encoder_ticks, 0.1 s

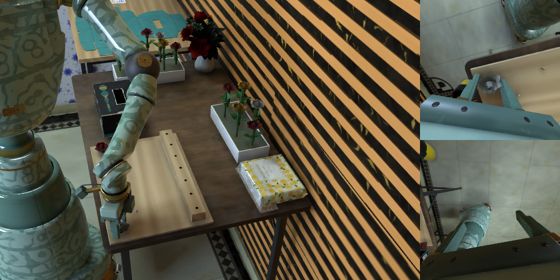R joints 64 67 -62 126 120 -118 95, 368 -298 283, 0 0 -100, 0 -100 0, 110. L joints 64 19 -96 64 91 -76 -60, 486 134 28, -1 0 -100, -73 68 1, 46. Torso joints 399. Base. Camera 1339 -184 1040, -64 45 -62, 55 83 4
2772,2807,1340,3477,3413,701,3133,110,2775,2263,957,2776,3082,1182,1362,46,399,0,0,2048

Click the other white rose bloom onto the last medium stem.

2773,2807,1340,3477,3414,700,3134,110,2794,2275,941,2804,3096,1177,1379,34,399,0,0,2048
